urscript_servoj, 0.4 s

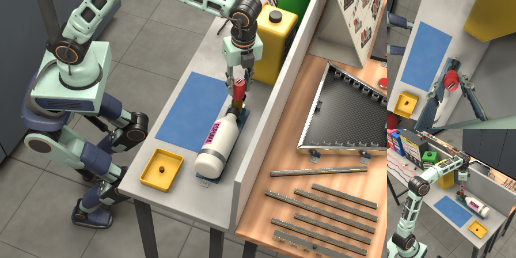R joints 8 30 -15 67 7 84 47, 564 -158 150, 0 0 -100, 93 37 0, 36. Torso joints 242. Base. Camera 515 -1156 1278, -5 59 -80, 100 8 -1
servoj([0.1324, 0.5153, -0.2557, 1.1715, 0.1283, 1.4682, 0.8175])
rq_move(188)
set_torso([0.242])
set_base([0.000, 0.000, 0.0000])

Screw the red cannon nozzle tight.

servoj([0.0286, 0.5340, -0.4167, 1.1692, 0.1935, 1.4776, 1.6076])
rq_move(206)
set_base([0.000, 0.000, -0.0001])
